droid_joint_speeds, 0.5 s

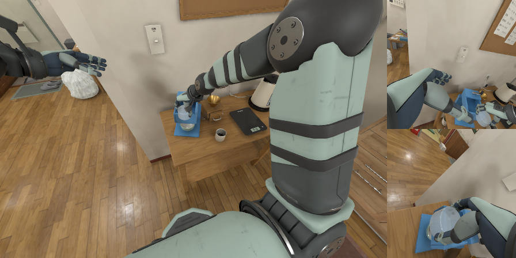R joints 151 0 1 107 -16 -10 -21, 541 -132 251, -1 0 -100, 88 48 -1, 57, tips 13 5 105, 20 73 105, 5 75 105, -9 36 47. L joints 145 42 46 90 10 -31 18, 574 106 481, -6 -89 -46, -99 1 11, 81, tips 13 10 103, 18 -89 104, 3 -89 105, -11 -90 102. Torso joints 704. Camera 125 -25 670, 58 -21 -79, -34 -94 0

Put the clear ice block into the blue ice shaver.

[-0.33, 0.11, -0.06, -0.58, -0.05, -0.27, -0.05, 0.48, 0.000, 0.000, 0.000, 0.000, 0.000, 0.000, 0.000, 0.000, 0.000, 0.000, 0.000, 0.000, 0.01, 0.01, 0.00, 0.01, 0.00, 0.00, 0.00, 0.00, 0.000, 0.000, 0.000, 0.000, 0.000, 0.000, 0.000, 0.000, 0.000, 0.000, 0.000, 0.000, 0.000]
